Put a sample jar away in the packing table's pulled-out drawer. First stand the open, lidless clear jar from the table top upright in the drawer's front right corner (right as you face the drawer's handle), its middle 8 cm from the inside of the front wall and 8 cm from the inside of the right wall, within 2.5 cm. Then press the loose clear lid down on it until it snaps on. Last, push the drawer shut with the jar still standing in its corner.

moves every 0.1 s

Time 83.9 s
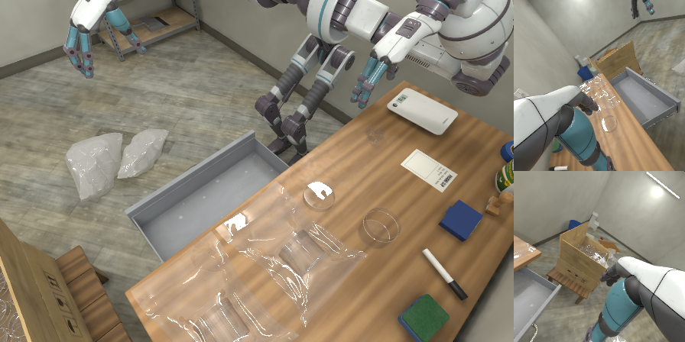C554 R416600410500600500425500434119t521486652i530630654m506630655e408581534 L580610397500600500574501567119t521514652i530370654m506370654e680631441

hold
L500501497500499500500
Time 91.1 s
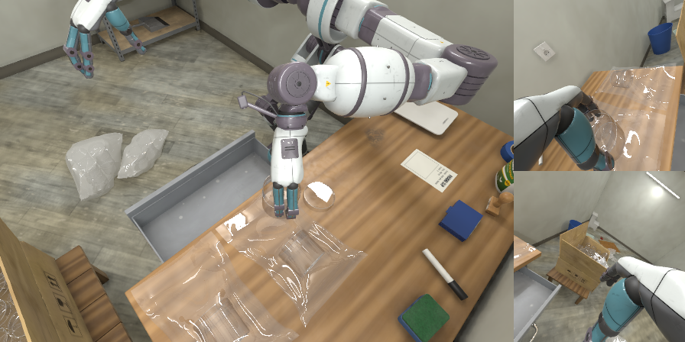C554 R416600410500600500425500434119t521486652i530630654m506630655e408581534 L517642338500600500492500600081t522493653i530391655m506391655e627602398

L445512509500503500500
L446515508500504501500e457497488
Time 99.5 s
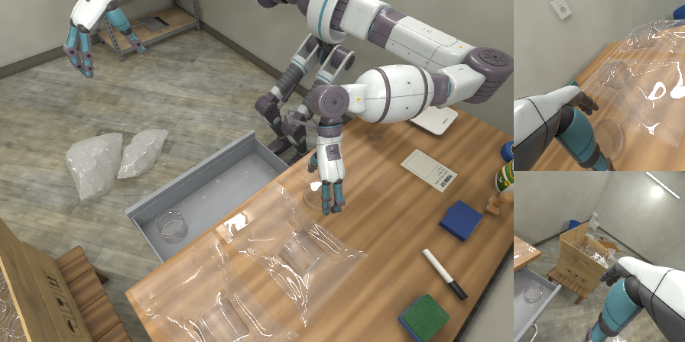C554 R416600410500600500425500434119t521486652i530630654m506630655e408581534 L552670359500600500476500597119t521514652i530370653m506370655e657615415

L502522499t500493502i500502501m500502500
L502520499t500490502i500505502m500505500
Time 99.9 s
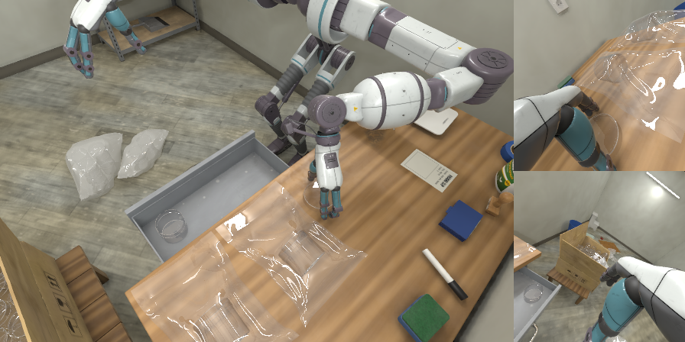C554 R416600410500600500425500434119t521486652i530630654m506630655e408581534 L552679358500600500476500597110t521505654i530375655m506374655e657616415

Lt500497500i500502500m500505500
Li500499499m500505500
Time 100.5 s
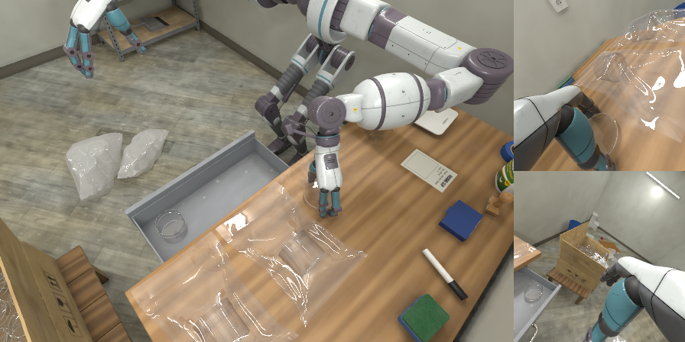C554 R416600410500600500425500434119t521486652i530630654m506630655e408581534 L552679358500600500476500597097t521500654i529382657m506383655e657616415

Lm500505500
Lt500497500m500505500
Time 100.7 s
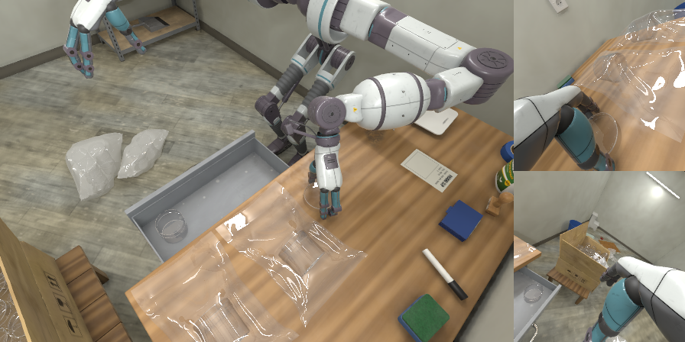C554 R416600410500600500425500434119t521486652i530630654m506630655e408581534 L552679358500600500476500597097t521498653i529375655m506386655e657616415

Lt500501500i501500500m500500499
Lt500486501i500511503m500504500
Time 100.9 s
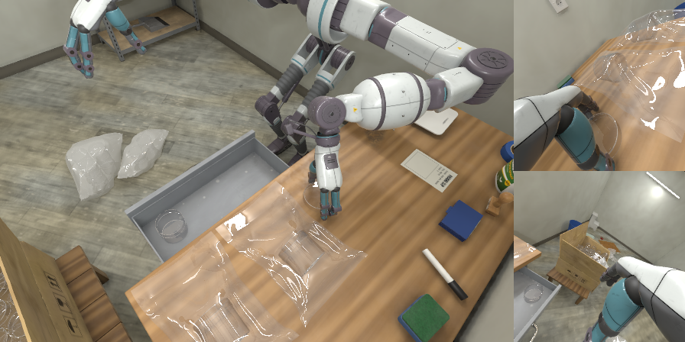C554 R416600410500600500425500434119t521486652i530630654m506630655e408581534 L552679358500600500476500597098t522498653i530373654m506387654e657616415

Lt501470499i500521504m500509499
Lt502460496i499526503m500514499
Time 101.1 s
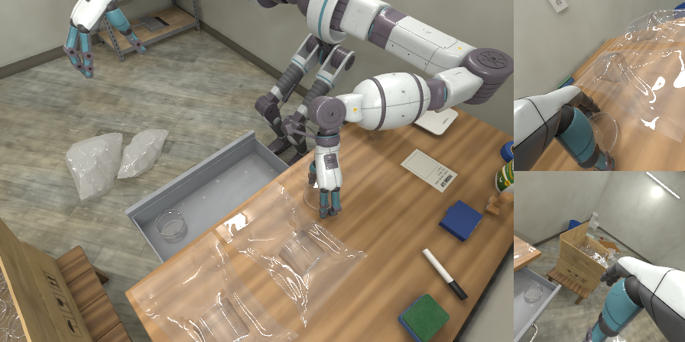C554 R416600410500600500425500434119t521486652i530630654m506630655e408581534 L552679358500600500476500597088t522492654i530383657m505385654e657616415

Lt501465496m501518499
Lt501464495i499520501m501520498
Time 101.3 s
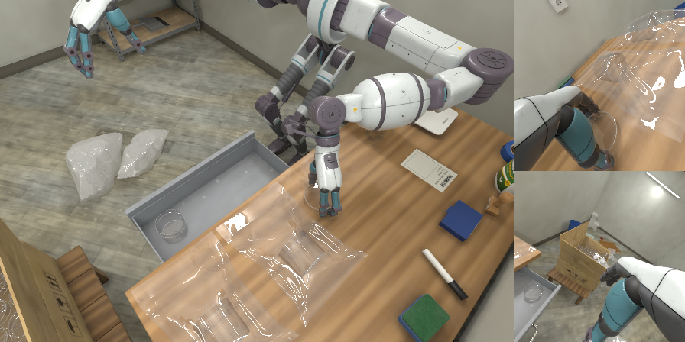C554 R416600410500600500425500434119t521486652i530630654m506630655e408581534 L552679358500600500476500597086t522491654i530385657m505385654e657616415

hold
Lm501519498
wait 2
L499495500
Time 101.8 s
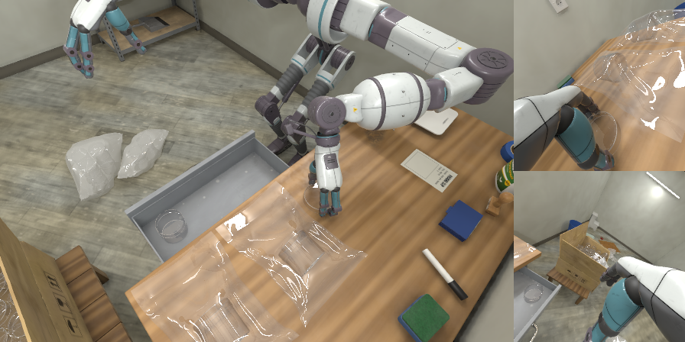C554 R416600410500600500425500434119t521486652i530630654m506630655e408581534 L552679358500600500476500597086t523492654i530385657m505386654e657616415

L498488499
L496477499
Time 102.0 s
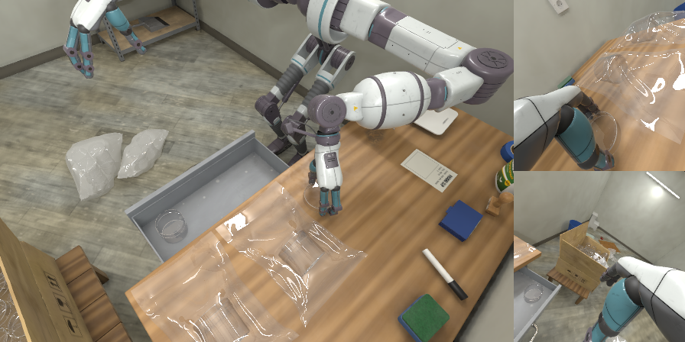C554 R416600410500600500425500434119t521486652i530630654m506630655e408581534 L552677358500600500476500597086t523492654i530385657m505386654e657615415

L492468499500501500500
L484461499501502500500t499464495
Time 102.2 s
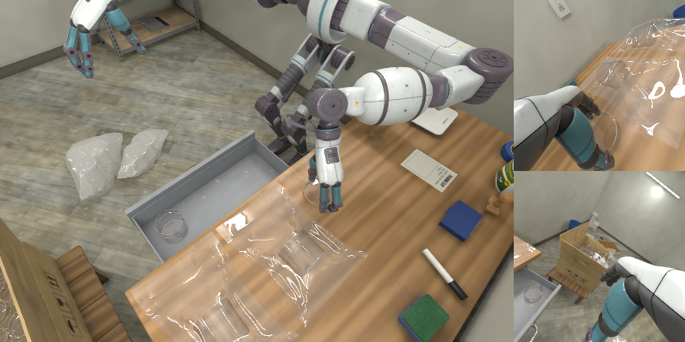C554 R416600410500600500425500434119t521486652i530630654m506630655e408581534 L551670358500600500477500597086t523492654i530385657m505386654e656615414

L473461498502502500500
Re499500500 L460471496502503500500e465486477
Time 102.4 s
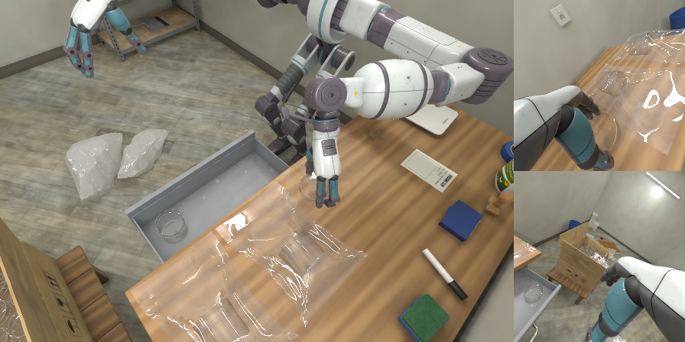C554 R416599410500600500425500434119t521486652i530630654m506630655e408581534 L546662357499600501478499598086t521492654i530385657m505386654e652612411

L450484496502504499500e457487474
L445496496503504500500
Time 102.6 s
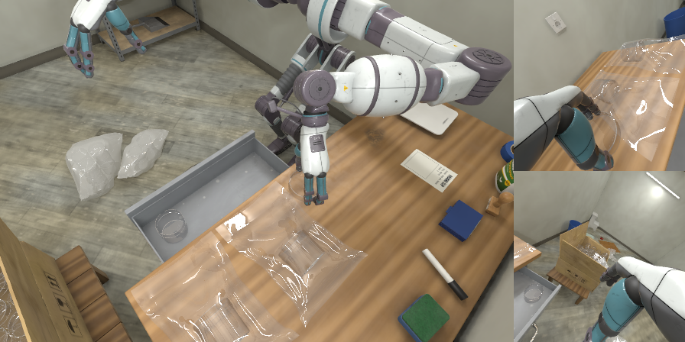C554 R416599410500600500425500434119t521486652i530630654m506630655e408581534 L536658356500600503481497598086t521492654i530385657m505386654e644609405

L443500495502504500500
L445503495502504500500
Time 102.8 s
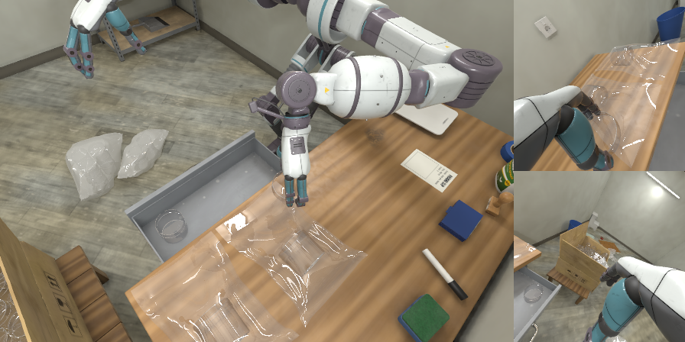C554 R416600409500600500425500434119t521486652i530630654m506630655e408581534 L524658355500600505483495598086t521492654i530385657m505386654e633607400

L445504496502504500500
L445504496502504501500e452494484
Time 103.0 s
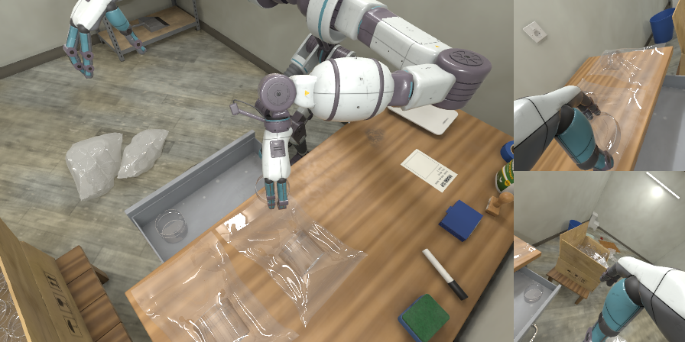C554 R416600410500600500425500434119t521486652i530630654m506630655e408581534 L516659354501600506485494599086t521492654i530385657m505386654e623604396

Re500502498 L445504495501504501500e451497487
L445506495501504501500e451498489
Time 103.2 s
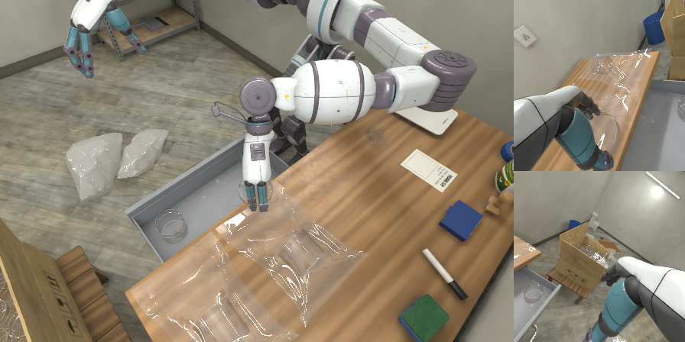C554 R416600410500600500425500434119t521486652i530630654m506630655e408582534 L501660352501600508489492599086t521492654i530385657m505386654e612603392

L445507495502504501500e450497491
Re500498501 L446511496502504501500
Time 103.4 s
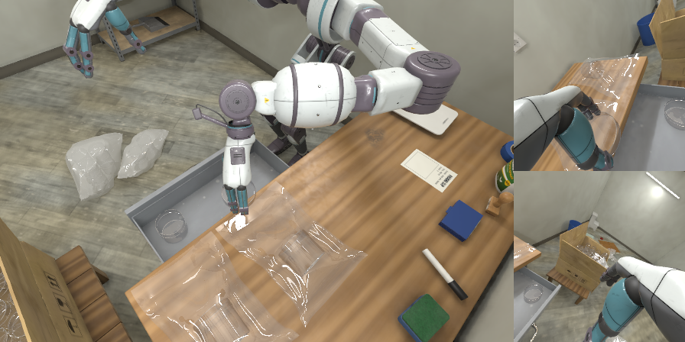C554 R416600410500600500425500434119t521486652i530630654m506630655e408582533 L490661351501599510492490599086t521492654i530385657m505386654e601603390

L446512495501504501500e452500496
L446513495501504501500e452502498
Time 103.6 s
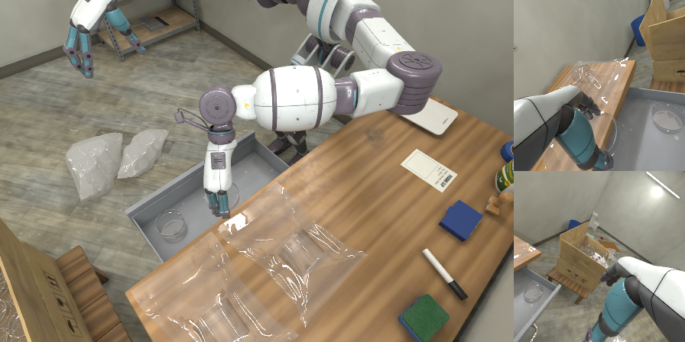C554 R416599409500600500425500434119t521486652i530630654m506630655e408580534 L478663350501599512495488599086t521492654i530385657m505386654e591602389

L448516496502504501500e450507499
L447515495502504501500e452506502
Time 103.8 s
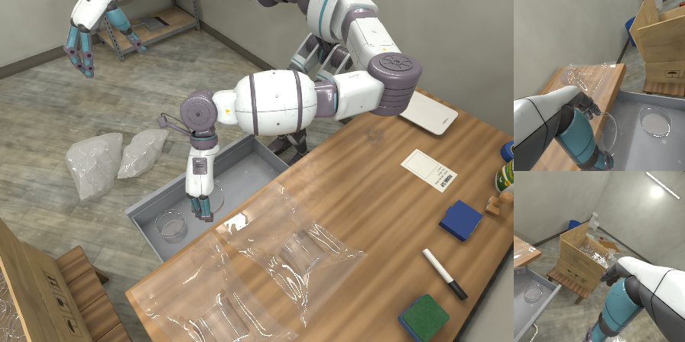C554 R416600410500600500425500434119t521486652i530630654m506630655e408581534 L467667349501599514498486599086t521492654i530385657m505386654e580603388

L446515494501504501500e449508504
L447515495501504502500
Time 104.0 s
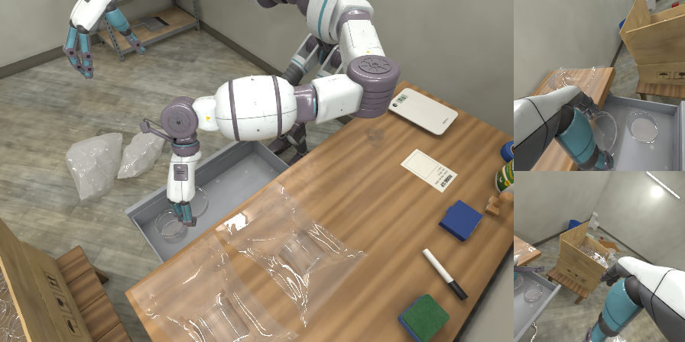C554 R416599409500600500425500434119t521486652i530630654m506630655e408580534 L455669347501599515501485599086t521492654i530385657m505386654e569604389

L451522497501504501500
L457528495501503501500
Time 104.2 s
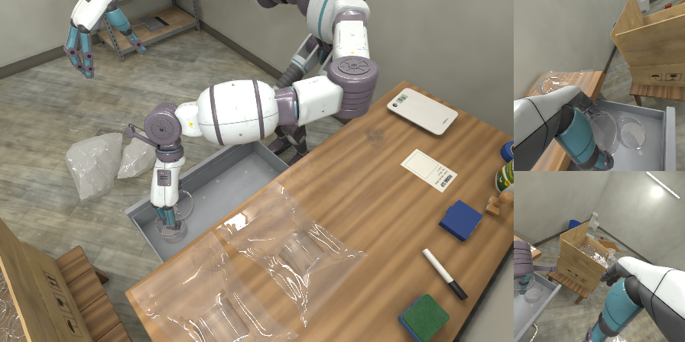C554 R416600410500600500425500434119t521486652i530630654m506630655e408581534 L448673347501599517503483599086t521492654i530385657m505386654e558606390

L467539496500502501500
L481541496
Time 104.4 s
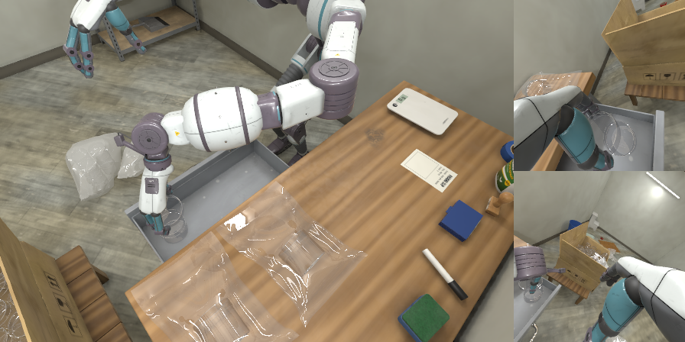C554 R416600410500600500425500434119t521486652i530630654m506630655e408581534 L438681346502598518505482598086t521492654i530385657m505386654e550610392

L492536498e492519503
L499527499e499515501
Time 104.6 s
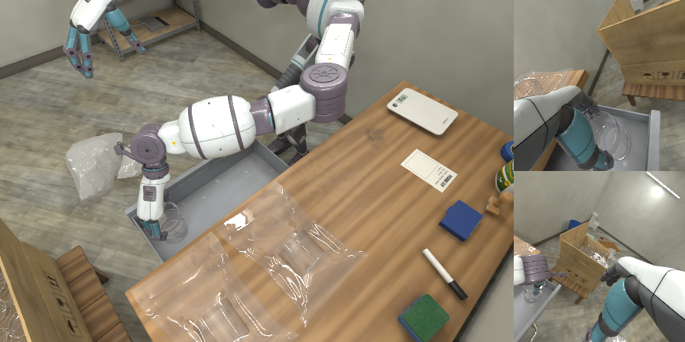C554 R416600409500600500425500434119t521486652i530630654m506630655e408581534 L435689345502598518506482598086t521492654i530385657m505386654e547614393

L501519499e501511500
hold
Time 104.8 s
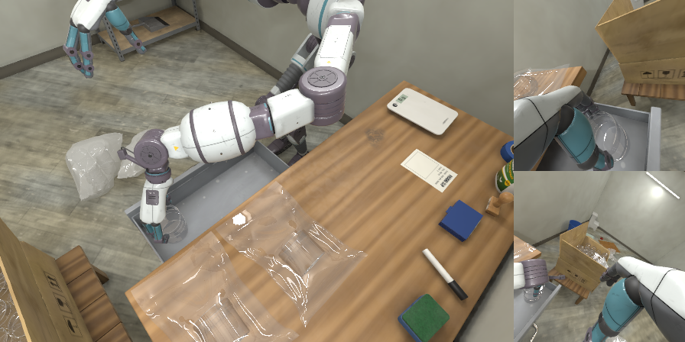C554 R416600410500600500425500434119t521486652i530630654m506630655e408581534 L435693345501598517506483598086t521492654i530385657m505386654e547616393

L500503500
hold
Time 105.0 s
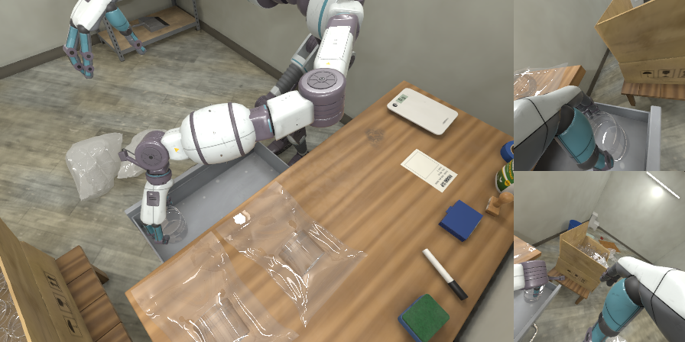C554 R416600409500600500425500434119t521486652i530630654m506630655e408581534 L435694345501599517506483598086t521492654i530385657m505386654e547616393

L501500500
hold
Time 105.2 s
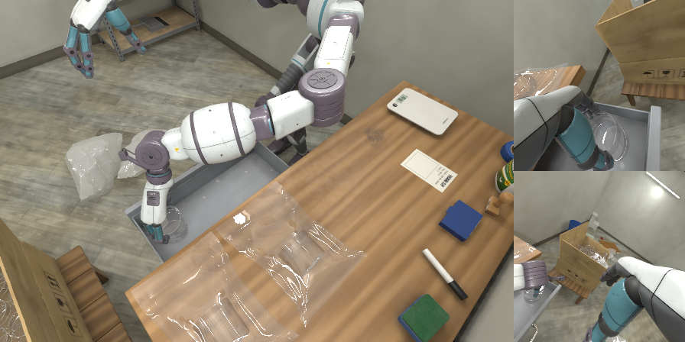C554 R416600410500600500425500434119t521486652i530630654m506630655e408581534 L435694345501599517506483598086t521492654i530385657m505386654e547616393

hold
L500506500501500500500
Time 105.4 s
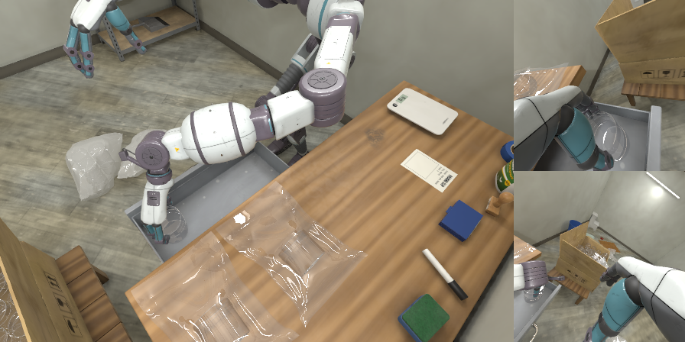C554 R416600410500600500425500434119t521486652i530630654m506630655e408581534 L435694345501599517506483598086t521492654i530385657m505386654e547616393

L500511500
L500510501
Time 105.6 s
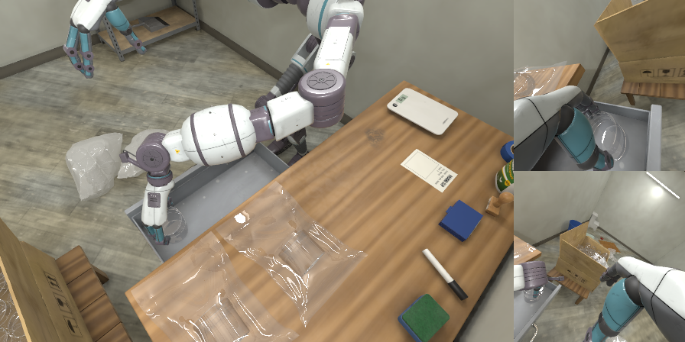C554 R416600410500600500425500434119t521486652i530630654m506630655e408581534 L435696345501598518506482598086t521492654i530385657m505386654e546617393

L499506501
L500502503
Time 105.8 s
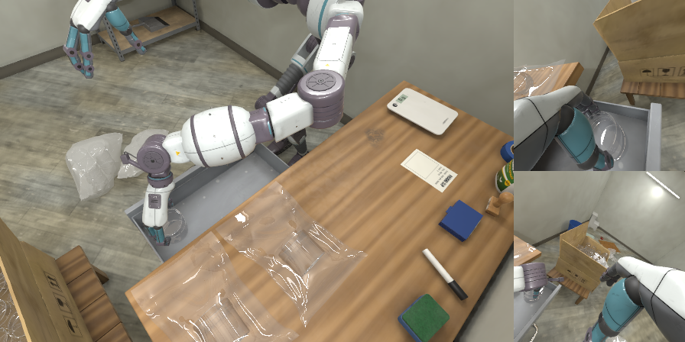C554 R416600410500600500425500434119t521486652i530630654m506630655e408581534 L435697345501598518506482598086t521492654i530385657m505386654e546618393

L501501506
L501500507t502463496i499518501
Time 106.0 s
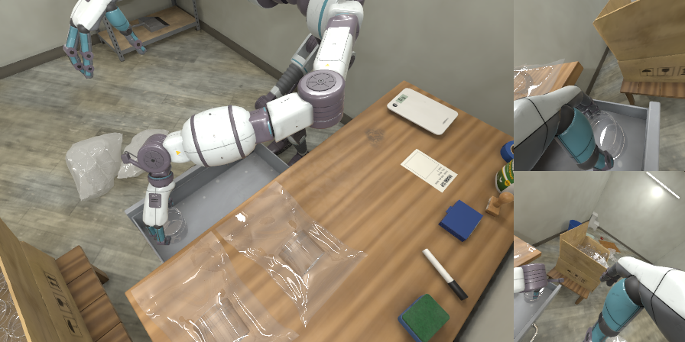C554 R416600410500600500425500434119t521486652i530630654m506630655e408581534 L435698347501598518506482598086t521492654i530385657m505386654e547618393

L501500507
L501501506496500500500
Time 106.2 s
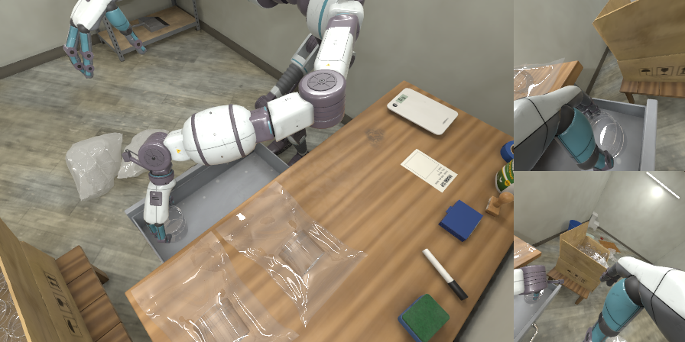C554 R416600410500600500425500434119t521486652i530630654m506630655e408581534 L435698348501598518506482598086t521492654i529385657m505386654e547618393

L500502506493501500500
L500503506491501500500
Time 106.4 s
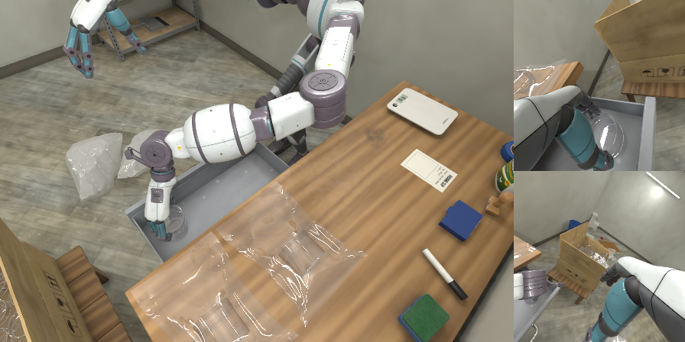C554 R416600410500600500425500434119t521486652i530630654m506630655e408581534 L435698349501599513506487599086t521492654i529385657m505386654e548617393

L500502505492500501500
L501502505493500501500
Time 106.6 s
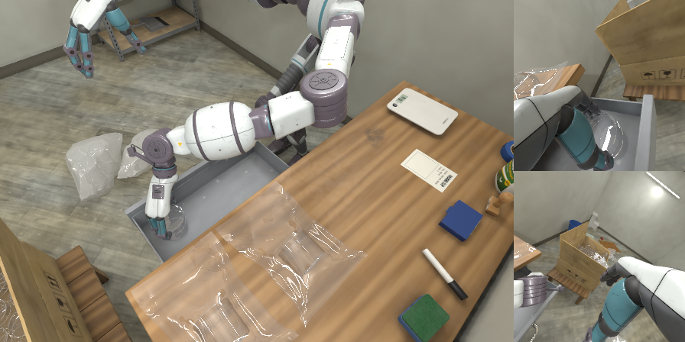C554 R416600410500600500425500434119t521486652i530630654m506630655e408581534 L435699350501600508506492599086t521492654i529385657m505386654e548617392

L500502504494500501500
L500503503496500500500
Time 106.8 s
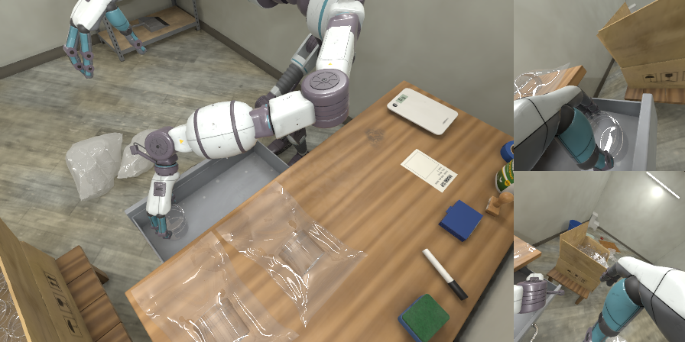C554 R416600410500600500425500434119t521486652i530630654m506630655e408581534 L436699350500600503506497600086t521492654i529385657m505386654e549617392

L500504501
L500504500
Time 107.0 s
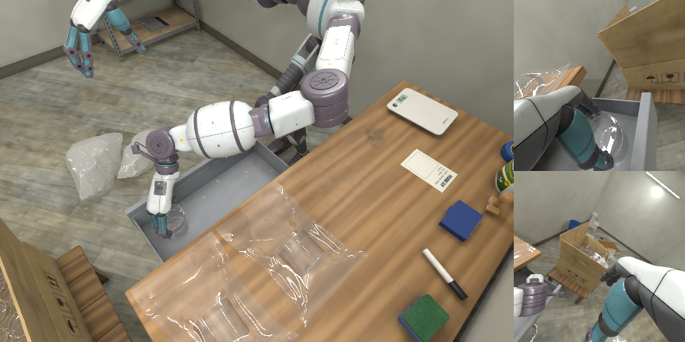C554 R416600410500600500425500434119t521486652i530630654m506630655e408581534 L435700351500600500506500600086t521492654i529385657m505386654e549617392

L500504500
L500503500
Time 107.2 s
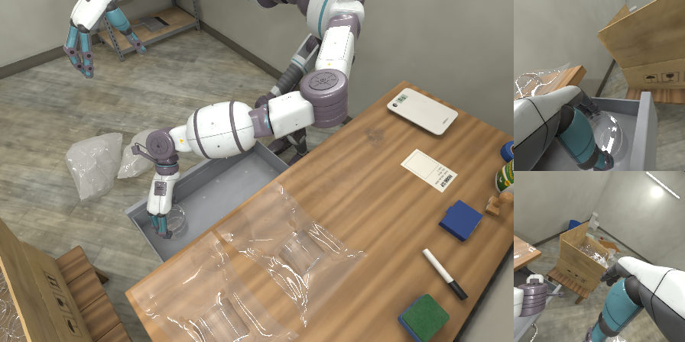C554 R416600410500600500425500434119t521486652i530630654m506630655e408581534 L435700351500600500506500600086t521492654i529385657m505386654e548617392

hold
hold
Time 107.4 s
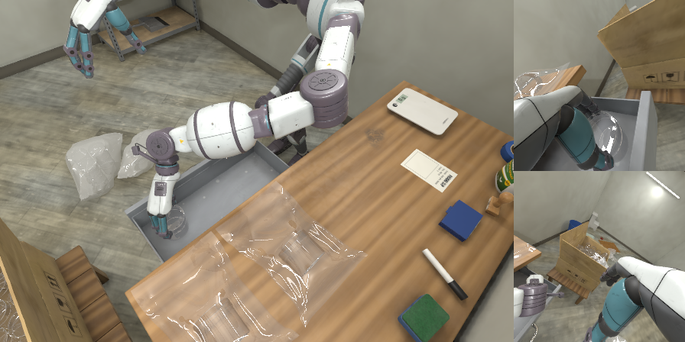C554 R416600410500600500425500434119t521486652i530630654m506630655e408581534 L436701351500600501506499600086t521492654i529385657m505386654e548617392

hold
hold
hold
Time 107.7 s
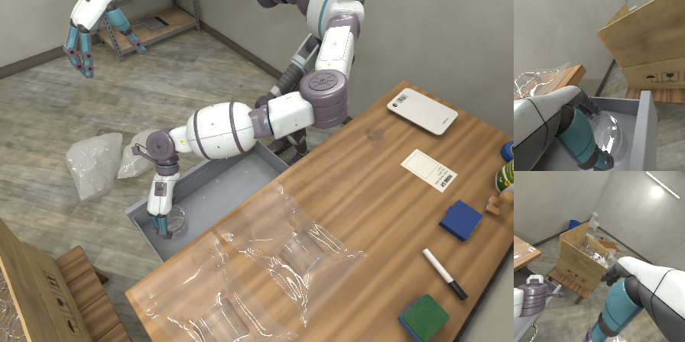C554 R416600410500600500425500434119t521486652i530630654m506630655e408581534 L436701351500600501506499600086t521492654i529385657m505386654e548617392

L500504500
L500508500
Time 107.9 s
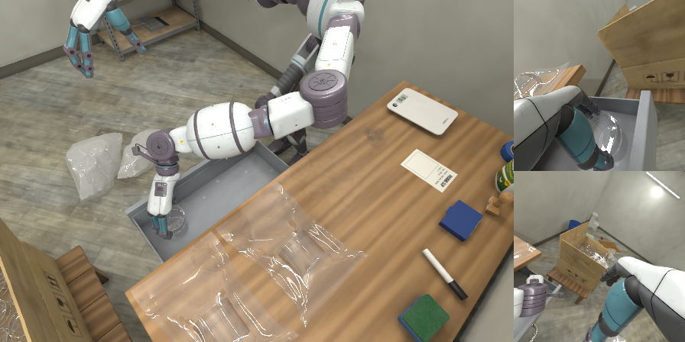C554 R416599410500600500425500434119t521486652i530630654m506630655e408581534 L436702351500600501506499600086t521492654i529385657m505386654e548617392

L500512500
L500514500
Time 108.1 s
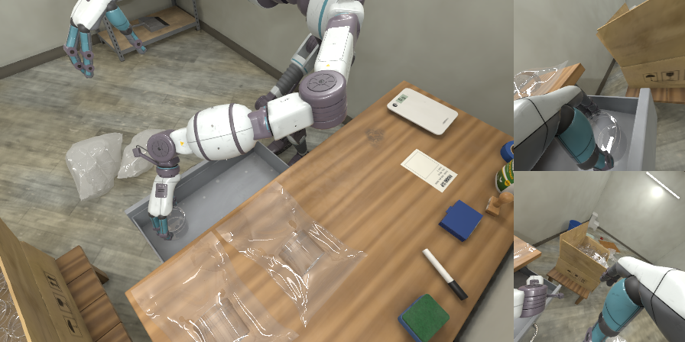C554 R416599410500600500425500434119t521486652i530630654m506630655e408581534 L435703351500600500506500600086t521492654i529385657m505386654e548618393

L500515500e499510501
L500518500
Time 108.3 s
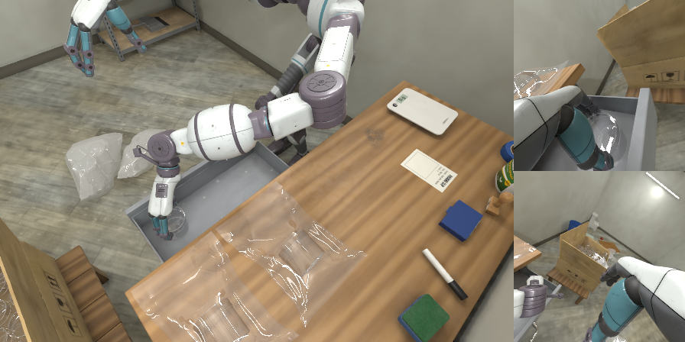C554 R417599410500600500425500434119t521486652i530630654m506630655e408581534 L435703351500600500506500600086t521492654i529386657m505386654e548619393

L500518500t503462495i500519501m501516499
hold
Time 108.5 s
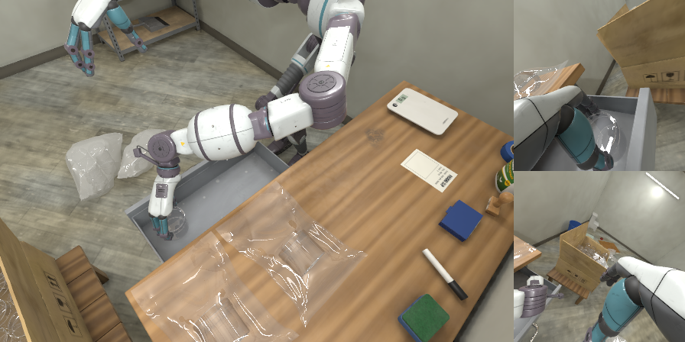C554 R417599410500600500425499434119t521486652i530630654m506630655e408581534 L435704351500600500506500600086t521492653i529385657m505386654e548620393

L501517500
hold
R498503498 L501516500t502472498i500514501m501512500
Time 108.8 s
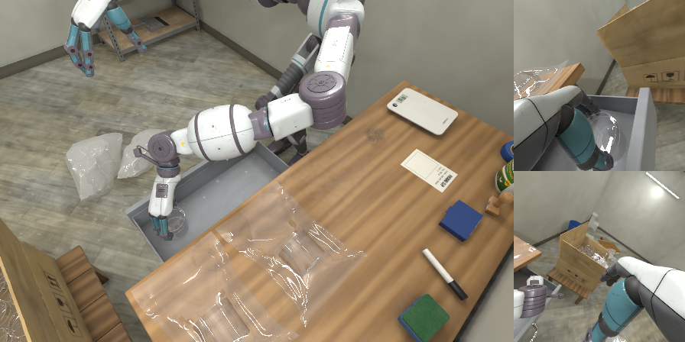C554 R417599410500600500425500434119t521486652i530630654m506630655e408581534 L435704351500600500506500600086t521492653i529385657m505386654e548620393

R499507500500499500500 L500510500t500491500i500505500m500504500
R500513502499497499500 L500504500t500501500i500500501m500500501
